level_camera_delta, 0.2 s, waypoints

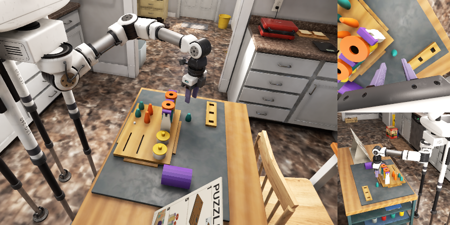R 134 528 715, 0 100 0, 65 0 76, 43. Base. Camera 672, 4 66 75, 100 -7 0

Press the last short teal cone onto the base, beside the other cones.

R503568498500469500500 B500500500
